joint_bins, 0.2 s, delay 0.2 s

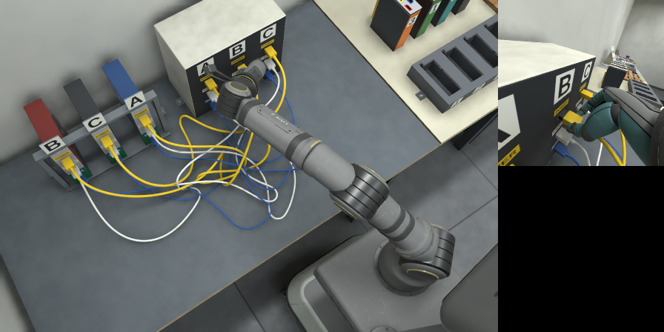R joints -39 40 -28 62 -34 65 125, 642 90 149, 55 -2 -83, 10 -99 9, 6, tips 15 27 105, 13 53 105, 6 38 52. Torso joints 443. Base. Camera 86 436 1127, 32 -21 -92, -54 -84 0

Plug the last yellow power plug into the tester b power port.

128 128 128 129 128 128 128 0 128 128 128 128 128 128 128 128 128 128 128 128 128
